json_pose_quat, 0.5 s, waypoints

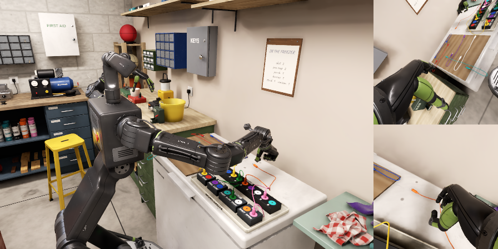R 643 -314 106, -2 26 -97, 100 2 -1, 11, tips 17 28 106, 17 65 107, 6 43 74, -10 40 66, -21 39 60. L 301 399 367, -1 0 -100, -87 49 1, 96, tips 15 12 123, 21 -106 124, 4 -106 125, -13 -107 122, -28 -104 102. Base. Camera -214 -1043 686, 47 81 -34, 86 -50 0
{"right": {"position": [0.643, -0.314, 0.106], "rotation": [0.097, -0.696, -0.707, -0.087], "gripper": 0.011, "thumb": [0.017, 0.028, 0.106], "index": [0.017, 0.065, 0.107], "middle": [0.006, 0.043, 0.074], "ring": [-0.010, 0.040, 0.066], "little": [-0.021, 0.039, 0.060]}, "left": {"position": [0.301, 0.399, 0.367], "rotation": [0.004, 0.503, -0.864, -0.004], "gripper": 0.096, "thumb": [0.015, 0.012, 0.123], "index": [0.021, -0.106, 0.124], "middle": [0.004, -0.106, 0.125], "ring": [-0.013, -0.107, 0.122], "little": [-0.028, -0.104, 0.102]}, "base": [0.000, 0.000, 0.000]}

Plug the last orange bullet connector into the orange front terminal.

{"right": {"position": [0.719, -0.227, 0.016], "rotation": [0.138, -0.736, -0.643, -0.158], "gripper": 0.012, "index": [0.017, 0.066, 0.108]}, "left": {"position": [0.301, 0.400, 0.367]}}
